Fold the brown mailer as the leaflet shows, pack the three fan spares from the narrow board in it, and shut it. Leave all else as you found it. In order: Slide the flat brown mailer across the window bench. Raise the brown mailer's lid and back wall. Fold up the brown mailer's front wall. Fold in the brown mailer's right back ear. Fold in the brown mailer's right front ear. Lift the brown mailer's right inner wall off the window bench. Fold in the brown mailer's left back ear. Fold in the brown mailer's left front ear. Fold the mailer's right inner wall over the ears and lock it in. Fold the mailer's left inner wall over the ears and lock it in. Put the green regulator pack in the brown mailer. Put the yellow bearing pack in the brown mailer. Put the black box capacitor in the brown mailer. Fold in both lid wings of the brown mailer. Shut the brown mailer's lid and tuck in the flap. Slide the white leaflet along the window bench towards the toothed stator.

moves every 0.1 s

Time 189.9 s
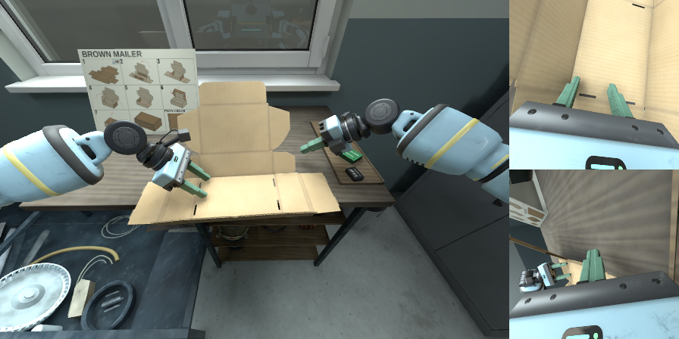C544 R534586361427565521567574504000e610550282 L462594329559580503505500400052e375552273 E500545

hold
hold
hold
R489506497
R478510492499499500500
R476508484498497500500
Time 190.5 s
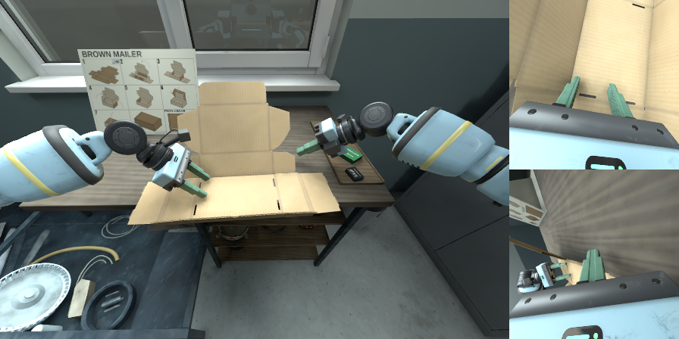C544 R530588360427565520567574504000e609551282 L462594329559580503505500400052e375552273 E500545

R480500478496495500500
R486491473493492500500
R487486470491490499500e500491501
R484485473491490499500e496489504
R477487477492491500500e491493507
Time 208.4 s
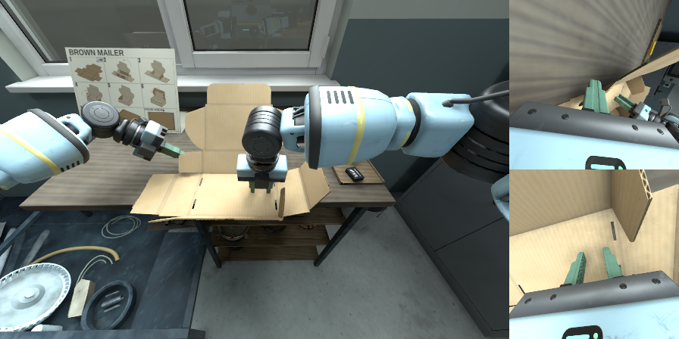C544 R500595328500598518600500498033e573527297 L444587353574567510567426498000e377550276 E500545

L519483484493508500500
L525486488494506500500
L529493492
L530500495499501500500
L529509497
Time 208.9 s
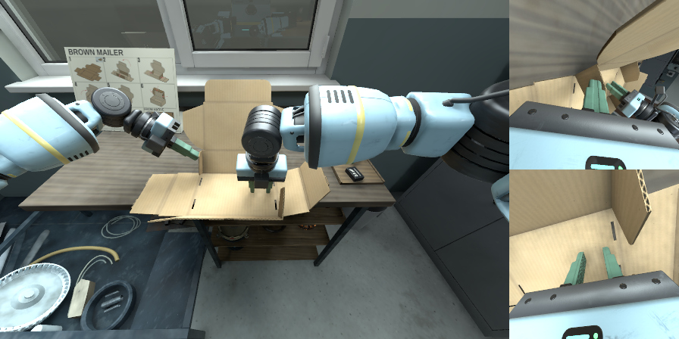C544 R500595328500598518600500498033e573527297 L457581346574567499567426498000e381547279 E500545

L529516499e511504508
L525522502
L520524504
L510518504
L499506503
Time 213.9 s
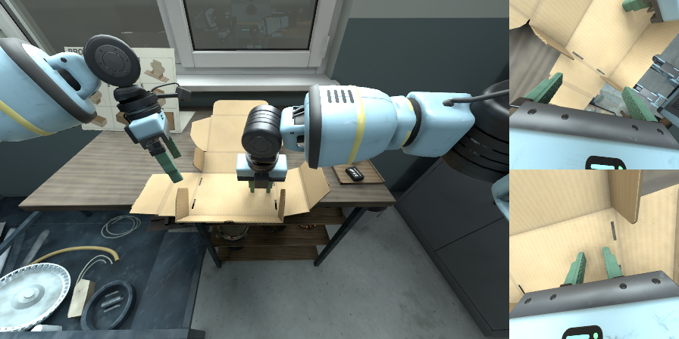C544 R500595328500598518600500498033e573527297 L451571326519597486533480408110e385533283 E500545

L506501512511523511500e518491511
L507501512511523511500
L507499511510521509500
L504501508506513506500
hold
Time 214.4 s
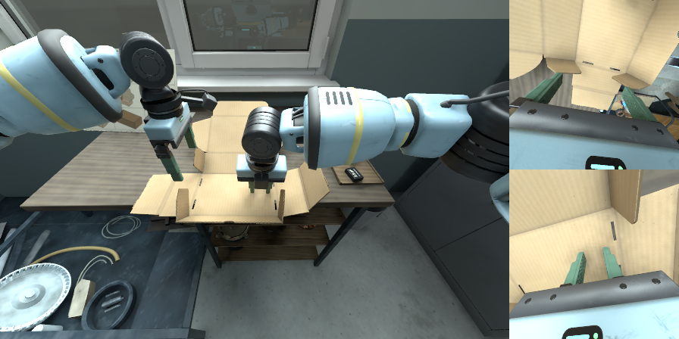C544 R500596328500598518600500498033e573527297 L454571331499600500498500400110e392530287 E500545

hold
hold
L500503517495500500500
L500506531491500500500
L501513524488500500500
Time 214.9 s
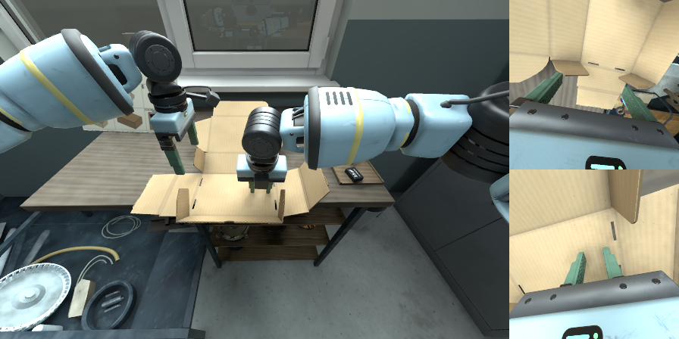C544 R500596328500598518600500498033e573527297 L454572338499600494498494400110e398530290 E500545

L500518506488500500500
L499513492493500500500
L499505485499500500500
L499505481501500500500e485500494
L499507481e485500493
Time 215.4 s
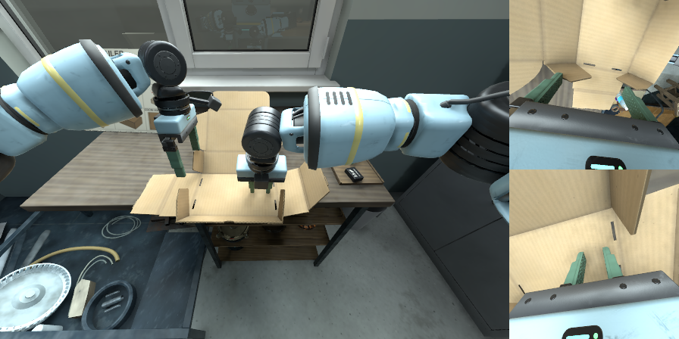C544 R500596328500598518600500498033e573527297 L454574334499599488498488401110e398532290 E500545

L499507481
L499508482496500500500
L499509482494500500500
L499510484
L499513490498500500500
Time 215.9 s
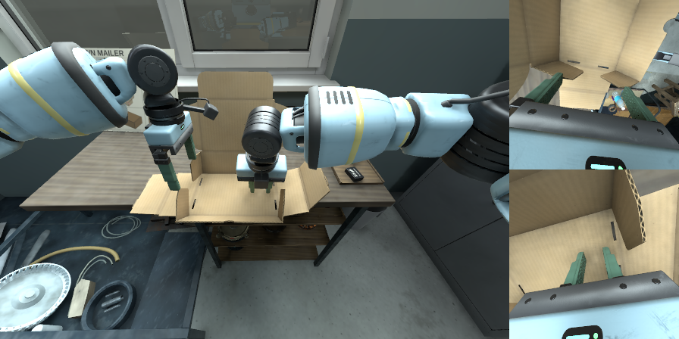C544 R500595328500598518600500498033e573527297 L454574324499599487498486401110e392532288 E500545

L499515497503500500500
L499517500506500500500
L500517502506500500500
L500517504502500501500
L500518506500500501482
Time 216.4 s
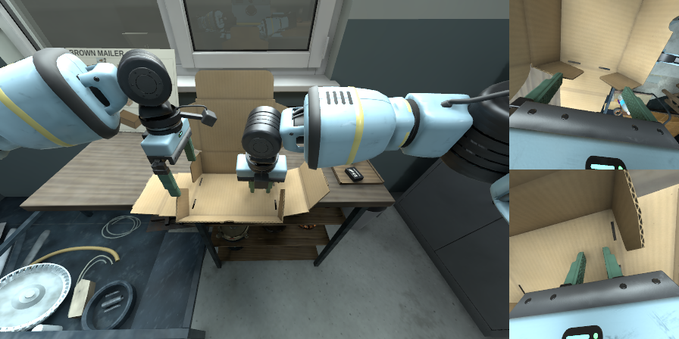C544 R500595328500598518600500498033e573527298 L454576324500600496497496400110e389533286 E500545

L500520507501500501500
L500521507502500500466
L500521507504500500500
L500520506507500500482
L500521505510500500500
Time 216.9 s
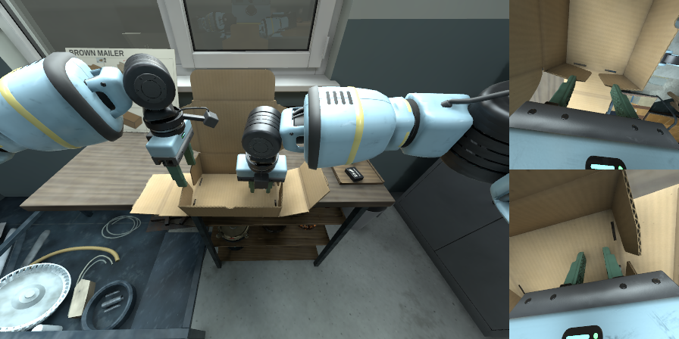C544 R500595328500598518600500498033e573527297 L454578327500600502497502400057e389534286 E500545

L500520505512500500488e490505494
L500519502507500501500e492503495
L499516501502500500500
hold
hold
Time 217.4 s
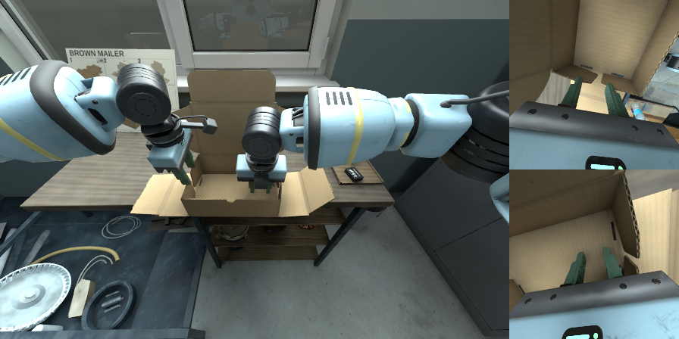C544 R500596328500598518600500498033e573527298 L454579328501599515498515401043e386534284 E500545

R500506501 L499515500498500501500
R500492501
R500471501
R500452502e503474494
R505448502501500502500
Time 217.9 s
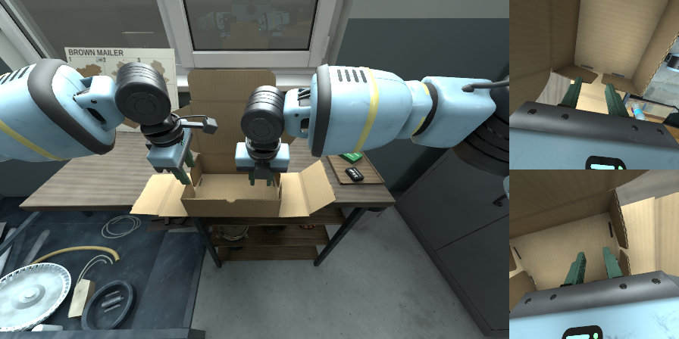C544 R500585328500598518600500498032e574522296 L454579328500599516498516401043e386534284 E500545

R512454502502501504482
R527470502504501509500
R541485503506501513500e562502479
R549493503507501516500e571510471
R549495503507501516500
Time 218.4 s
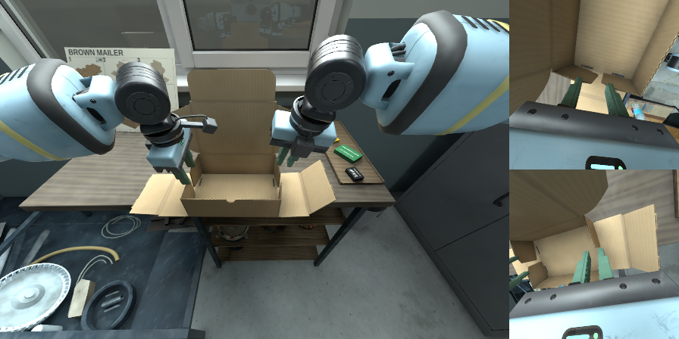C544 R517569329482595527598519497014e599518286 L454579328500599516498516401043e386533283 E500545

R548497505508502517500
R548502507509504519500
R546509509511505522497e555531447
R542516511512506525500
R533524511511507526500
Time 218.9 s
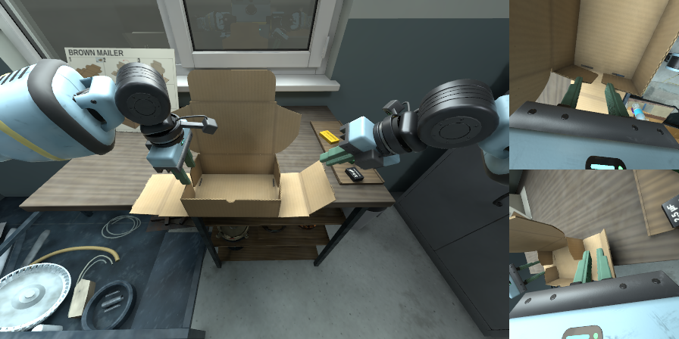C544 R539570331455578543586551498011e630534261 L454579328500599516498516401043e386533283 E500545

R522531510509506525500
R502536508506504522500
R485536505502502518511
R472522502500500515500
R469506502500500512523
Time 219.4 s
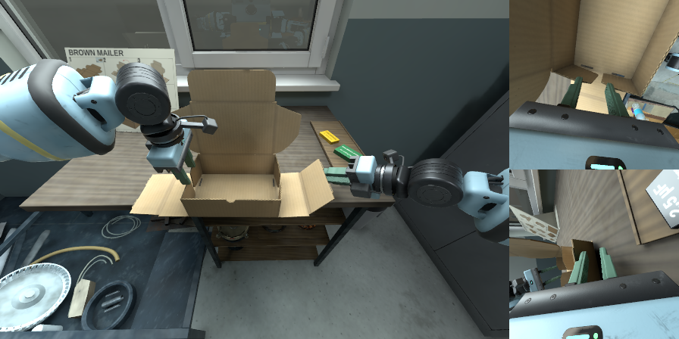C544 R541587334431548554556583499022e634547253 L454579328500599516498516401043e386533284 E500545

R469495502501500511500
R470490502500500509515
R472488502500500505500e491507515
R474487502500500501505e490505516
R475488502500500497500
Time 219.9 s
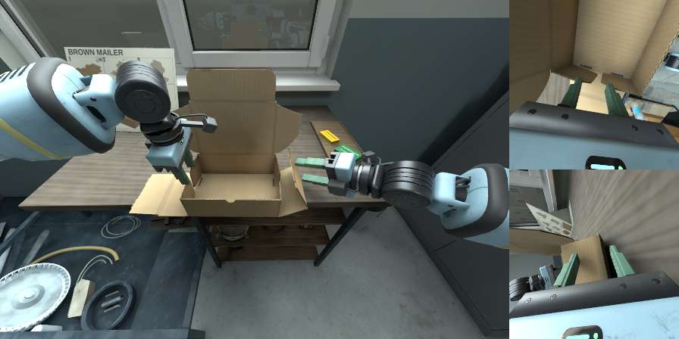C544 R526581335426538555545589499056e629552260 L454579328500599515498515401042e386533284 E500545

R476490501499500494504
R476493501499500493500
R475494502500500493504
R476496502500499491500
R479496502500500490500
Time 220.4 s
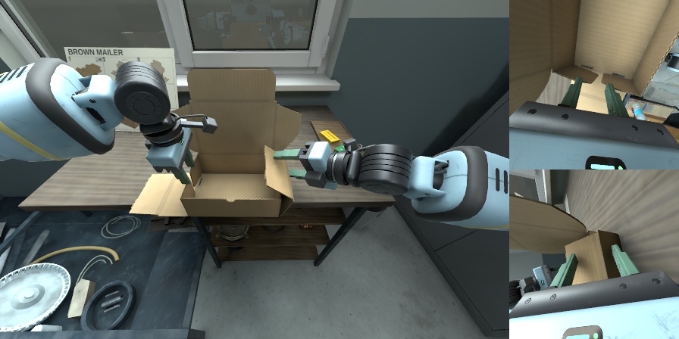C544 R513576335431548555556583499064e620552272 L454579328500599516498516401042e386533283 E500545

R487499502500500493500
hold
hold
R500501501
R499501501499500499500 L499516498496500501500
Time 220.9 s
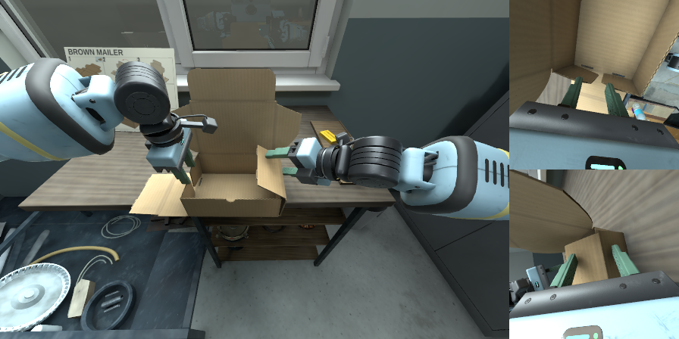C544 R510576335434552555561579499064e617551275 L454579328500599516498516401042e386533283 E500545

R497502501499500495500 L499517497492500501500
R495502502499500491500e491488510 L499519496489500501493
R495502502499500489500e489484512 L499519497491500500500
R496503502500500487493
R497507501499500484500
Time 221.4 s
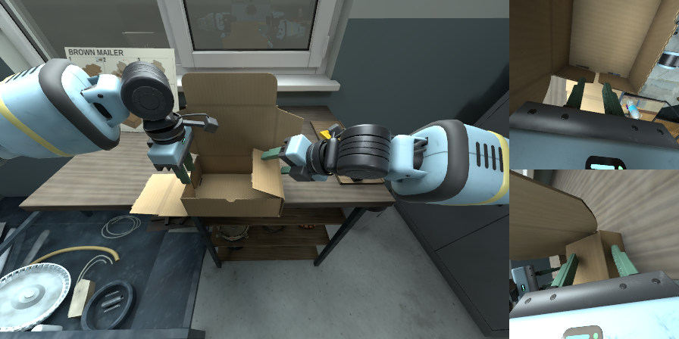C544 R508577335445564554575566499058e612545280 L454580327500600508497508400032e388534285 E500545

R497509501499500481494
R497512501499500479500
R497514502499500479497
R497516502499500476500e466482519
R498523501498500472488e459483520
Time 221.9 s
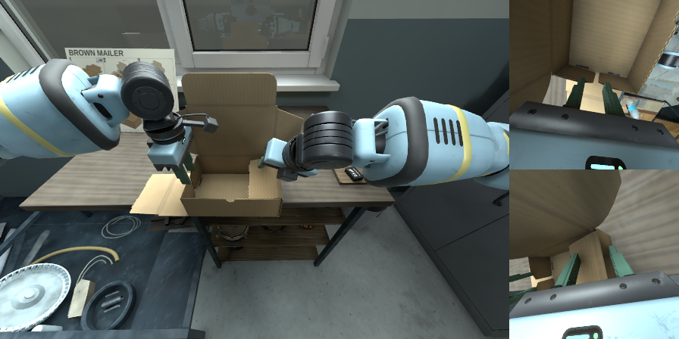C544 R507582335475580554595531498048e599536290 L454579327500600507498507400033e388534285 E500545

R499527502497500471500e455487519
R500523502498500474500e458490515
R502522502499500484500e476498508
R504517502500500494496
R509511501
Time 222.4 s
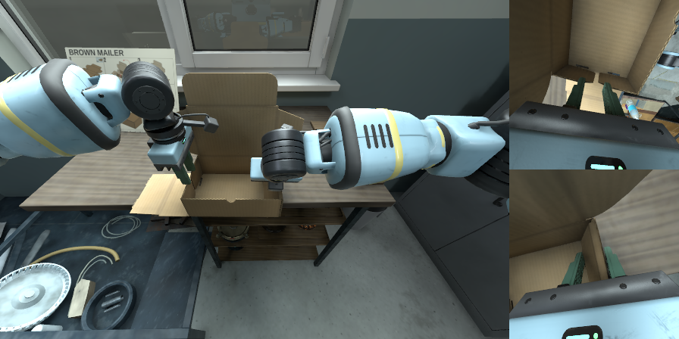C544 R508591335501584554600500498038e584533295 L454580327500600507498507400033e388534285 E500545

R513506501499500500480
R510507502499500499500
R509512503500501497500
R508517503499501494500 L499516500
R510520503498501491500
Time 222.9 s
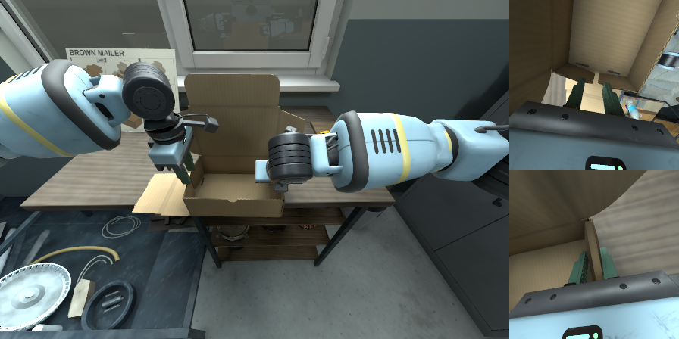C544 R511592335501584554600499500024e587534295 L455580327501600507498507400033e388534285 E500545

R512523502498502488493
R513525502498502487504
R513528502
R513530502e491506503
R513530502
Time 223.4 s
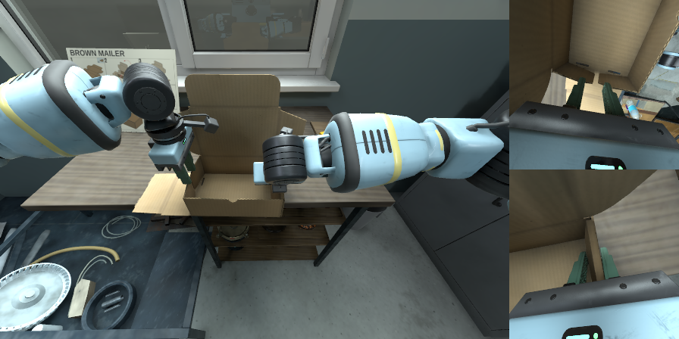C544 R511593335505584555600494501025e584533296 L455580328501600508498508400033e388534286 E500545

R512529502
R510523502498503495500
R508517502498503498500
R505510502498503501500
R503505503498502503490
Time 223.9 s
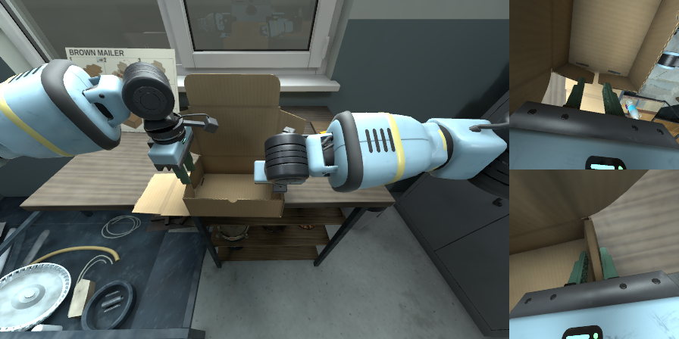C544 R511593335503584554600497499024e585534295 L454580327500600507498507400033e388534285 E500545

R503503503
R502504503500500499490
R502504503501501498491
R501504503501501498491
R501504503501500498492
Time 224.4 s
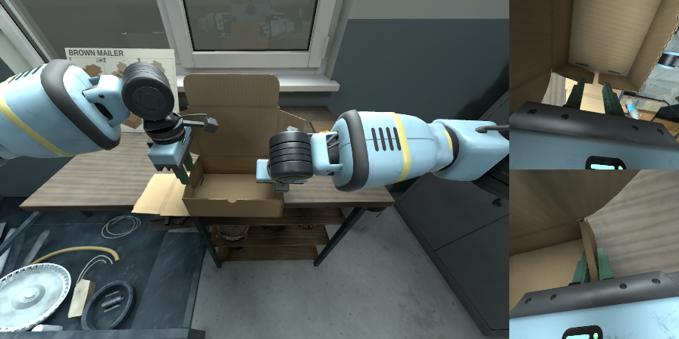C544 R511592335501585552600500498014e587534295 L454580327500600507498507400033e388534285 E500545

R500505503501500498493
R499505503501500498493
R498505503501501499494
R497505503501501499509
R498502502
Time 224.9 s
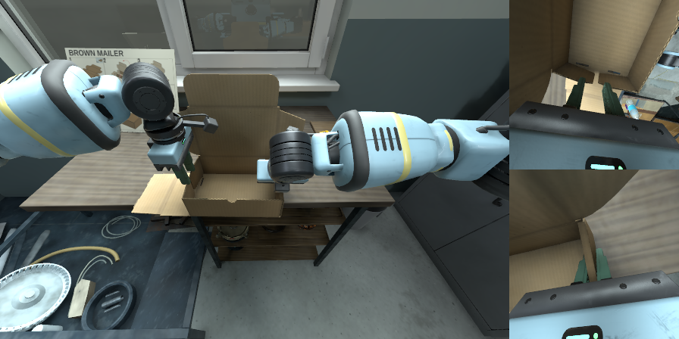C544 R512592335501585552600499499017e587534295 L454580327500600507498507400033e388534285 E500545

R500499501501501500495
R501497501501502501481
hold
R499499502
hold
hold
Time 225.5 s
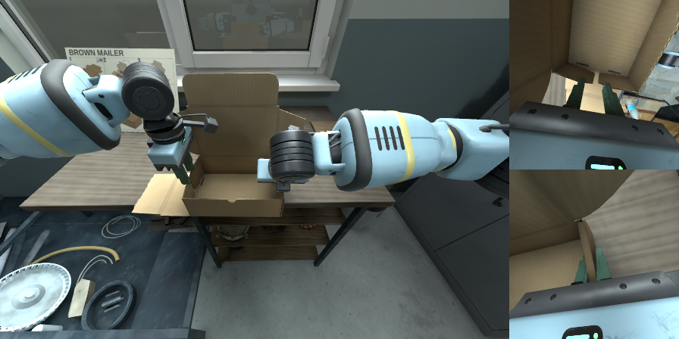C544 R512591334502585553600499498009e587534294 L454580327500600507498507400033e388534285 E500545

R499499502
hold
R499499502
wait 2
R499503502 L499503499498499500500
R499506502 L497491497498495497467
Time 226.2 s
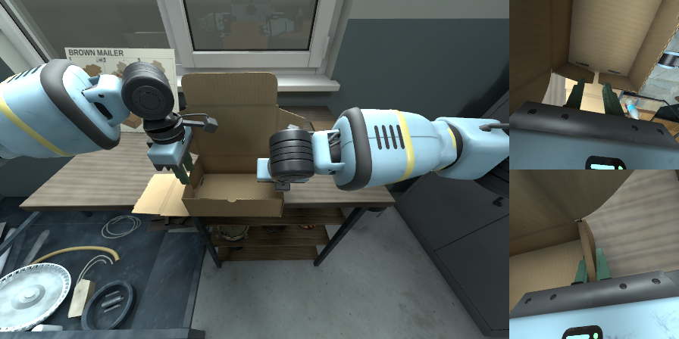C544 R512591334502585553600499498009e587534294 L454580327500600506498506400034e388534284 E500545

L490489492497484490500
L481492487495473483500
R500503499 L477498484494468479500e459510465
L477500485494467478500
L477501485493467478500
